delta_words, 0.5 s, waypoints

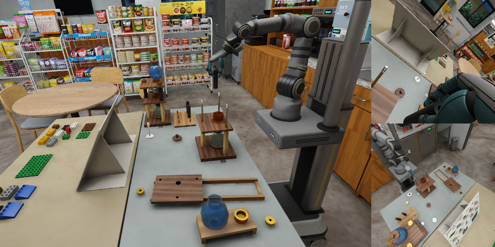R 125 270 1002, 0 100 0, -99 0 14, 13, tips 13 25 105, 18 50 105, 3 53 105. Base. Camera 615, -2 46 89, 100 5 0

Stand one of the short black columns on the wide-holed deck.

R right 16 down 4 near 22 ccw 1 close 13t501509498i499495498m500497499 B500500500
